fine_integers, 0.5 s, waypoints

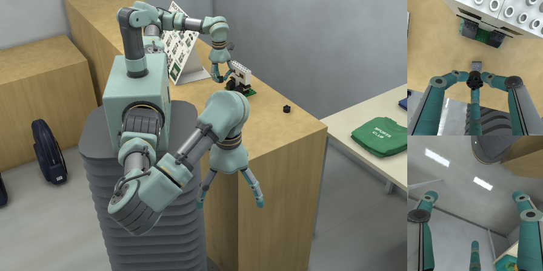R 277 -441 1291, 0 0 -100, 89 46 0, 142, tips 0 -82 147, 71 41 147, -71 41 147. L 293 528 1062, 0 0 -100, 98 -19 0, 25, tips 0 20 145, 18 -11 145, -18 -10 145. Base. Camera 240 -1233 2048, -2 80 -59, 100 -2 -5
27721,-44107,129138,-16274,-26866,-60,14210,0,-8185,14667,7073,4082,14673,-7071,4081,14674,29330,52824,106234,24255,19922,33,2506,0,1982,14529,1815,-1054,14545,-1802,-1037,14538,0,0,0

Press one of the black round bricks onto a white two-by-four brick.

27735,-44112,129143,-16267,-26865,-48,14210,0,-8180,14669,7068,4079,14675,-7068,4079,14675,34452,62113,111250,17385,26145,39,1015,0,-114,13388,-913,513,12788,912,516,12789,-9,6,2
